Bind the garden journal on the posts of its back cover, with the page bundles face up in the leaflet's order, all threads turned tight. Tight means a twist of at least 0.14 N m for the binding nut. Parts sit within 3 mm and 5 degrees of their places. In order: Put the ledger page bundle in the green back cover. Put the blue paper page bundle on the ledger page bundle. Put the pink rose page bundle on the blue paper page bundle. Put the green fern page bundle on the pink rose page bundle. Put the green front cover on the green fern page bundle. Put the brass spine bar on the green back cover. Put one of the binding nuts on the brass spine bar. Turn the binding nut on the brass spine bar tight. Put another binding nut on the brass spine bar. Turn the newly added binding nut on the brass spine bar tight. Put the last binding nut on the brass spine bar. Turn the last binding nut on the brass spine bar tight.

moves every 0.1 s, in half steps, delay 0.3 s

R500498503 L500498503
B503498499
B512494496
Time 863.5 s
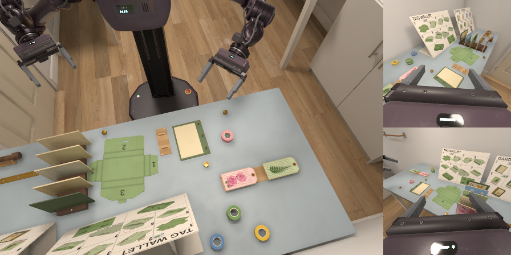C561 R388640377560539430427491432110e319662473 L512655373442540429424507565110e560655491

B523488493
B533482490
B541478488
B546475486
B549473484
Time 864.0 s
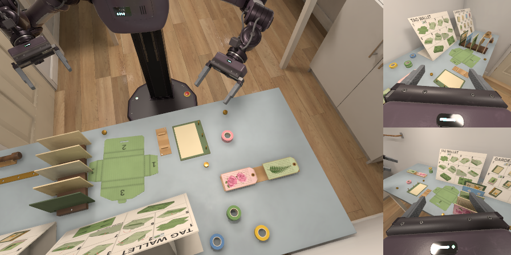C561 R384639372559539429426491434110e316662468 L508655366441540430425506566110e558655484

B549473484
B547474485
B542477487
B535482489
B525487492
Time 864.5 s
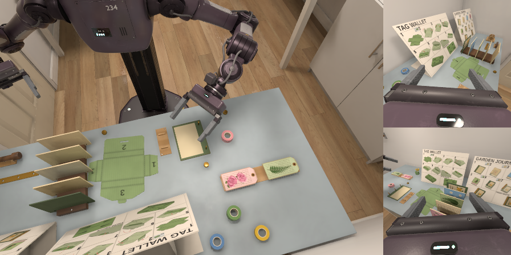C561 R362640344554539426422492438110e300662445 L485655330437540434430506571110e543655445

B514492496
hold
L504498507
hold
hold
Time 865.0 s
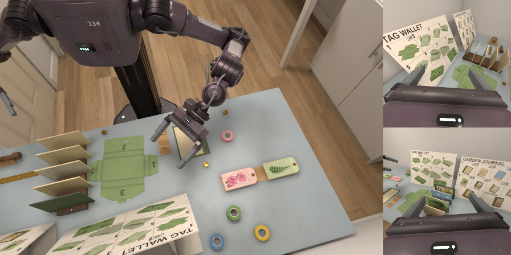C561 R352640334553539424420492440110e294663436 L476655316435540435432507573110e536656430

hold
hold
hold
hold
hold
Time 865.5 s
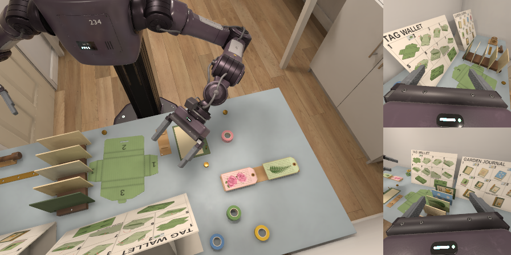C561 R353640334553539424420492440110e294662436 L476655317435540435432506573110e536655430

hold
R516494497493494498460 L508474509510500496460
R536490490485484498460 L519446515523498493460
R552504486481468506460 L527426522533496489460
R563522487482454519500 L535416528542496487500
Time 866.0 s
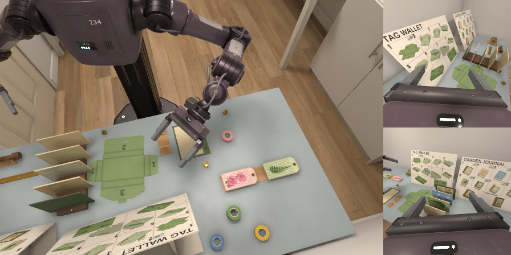C561 R355639334554537424421490439110e294663436 L477653318435543437432505573110e537653429

R563532490488450526460 L543418534545494485500
R553536494495452528460 L549432537544494483460
R537530497500462524460 L555460539540494481466
R524522500502474517467 L560490541538494480500e474382501
R514516501502482514500e486436469 L565512544538492480500e468394506
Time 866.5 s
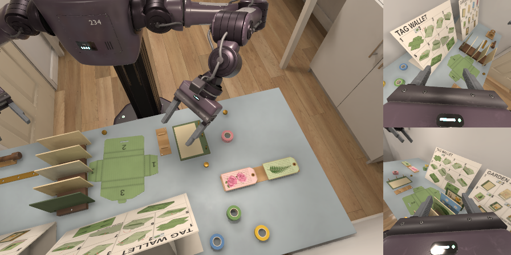C561 R371645330574540447455472416059e286649427 L488633325446571456427486567066e543613423

R508514501503486513500e501484462 L569520549535492480500e460398509
R508518501505484512500e512522444 L570520553533492477500e454404511
R513526502508478515500e522536428 L568516557530490477500e448410511
R517534504511476519500 L563532557527488476500e452428512
R518540505514472519500e533514413 L558564551523488475500e463448509
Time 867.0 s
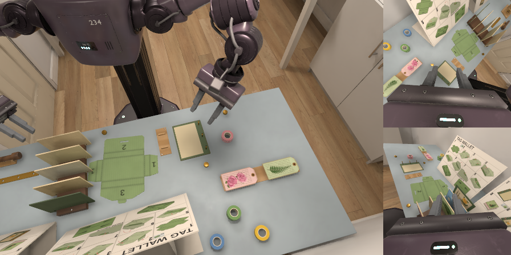C561 R375650329577551461474469409026e283635419 L504634336462590479420480557046e537590425

R517544504517472520500e531496420 L552592542516490478500e478472506
R514542504517476520500e531486426 L546604534508490482500e504504505
R512542508519476518500e531482433 L538608528499492487500e528536510
R511544509520476517500e533474434 L531610523490496495500e538554522
R508542506519480515500e529464442 L527608519486498499500
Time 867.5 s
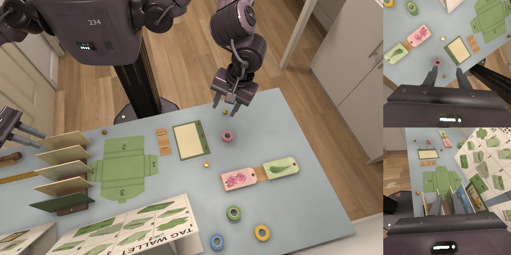C561 R380662329572569490505481402026e292639394 L522654350485599496410488542046e527574429

R507536505518484511500e526462454 L523606517484498500500
R501524504512490508500e519470467 L517592514486498499500
R497510503e510486484 L511568509487498498500
R497502503e503496492 L504540507
R497500503500500500500 L501514504
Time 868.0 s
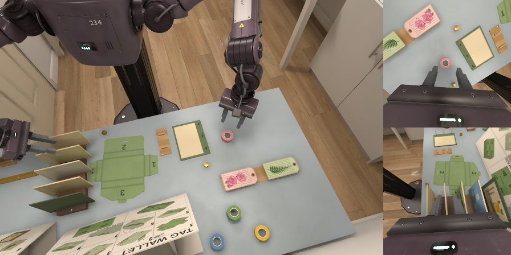C561 R382672330562577515524499403026e299631381 L529684354487598485409495541046e535588436

hold
L500498503
hold
hold
hold
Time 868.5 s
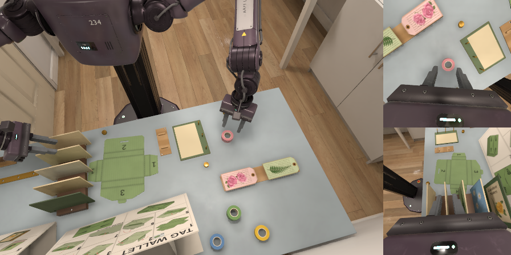C561 R382673330562577515524500403026e299630381 L530690355488598482409496540046e536589437

hold
hold
R498498504
R497498505 L498496504
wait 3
R494516505e496494501 L498498501
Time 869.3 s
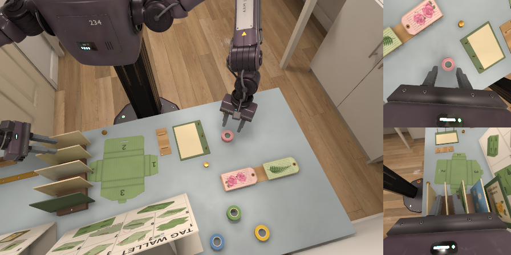C561 R382673331562577515524500403026e299630381 L530689355488598482409496540046e536589437

R491534508500498500500e492492509
R492542507e494494508
R495542504e497498505
R497534503e498498501
R498524501500500500474
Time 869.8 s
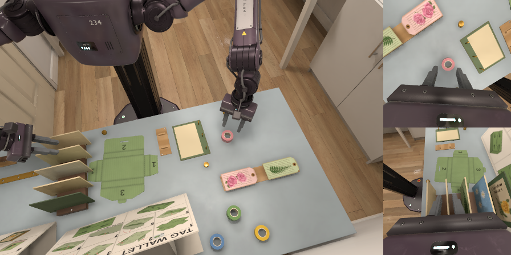C561 R381679332562577516525500403026e297629383 L530689355488598482409496540046e536589437

R498512501
hold
hold
hold
hold
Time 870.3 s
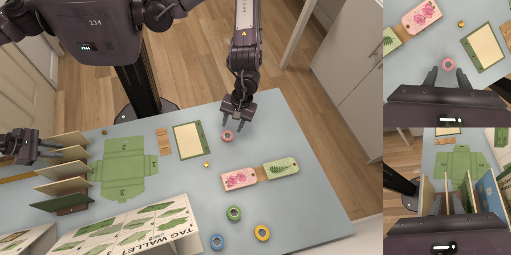C561 R381685332562577516525500403026e297629383 L530689355488598482409496540046e536589437

hold
hold
R500476503e502482499
R503454503e500464497
R521454508e504464489
R546464513502504499500e508482485
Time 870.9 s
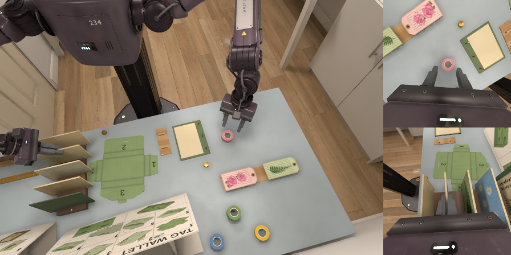C561 R381685332562577516525500403003e297629384 L530689355488598482409496540046e536589437

R577462515507518496500e512496484
R599462519513534494500e514518483
R612464522518546490500
R616470523522552486500
R619482524527556482500
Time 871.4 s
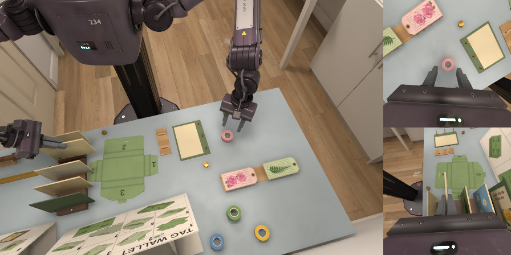C561 R394673334564576513515504401003e299624381 L530689355488598482409496540046e536589437

R620494522530560479500
R619498521533560474500
R619498521535560470500
R621498519536558468500
R618500519538556467500
